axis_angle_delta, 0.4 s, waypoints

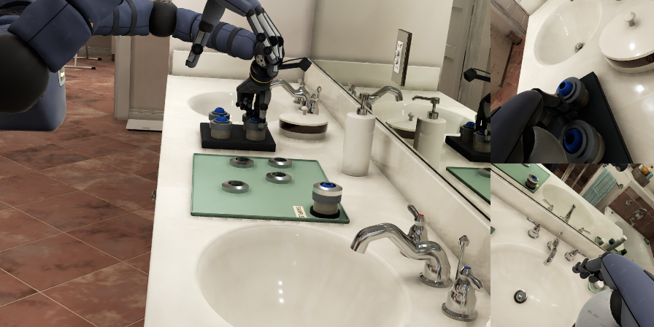R 391 -420 335, 0 0 -100, 98 -20 0, 96, tips 15 -12 123, 21 106 124, 4 106 125, -13 107 122, -28 104 102. L 604 309 68, 0 0 -100, 7 -100 0, 58, tips 15 -10 124, 24 -83 125, 6 -83 126, -10 -41 66, -21 -39 60. Base. Camera 202 -1426 497, 21 93 -29, 98 -19 8

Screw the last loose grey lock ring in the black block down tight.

right position: 0.0 0.0 0.0
left position: 0.1 0.0 0.0; rotation: 0.00 0.00 -1.00 28.0; gripper: 5.3; thumb: 0.0 -0.4 0.0; index: 0.0 0.5 0.0; middle: 0.0 0.5 -0.1; ring: 0.0 0.0 0.0; little: 0.0 0.0 0.0
base: 0.0 0.0 0.0
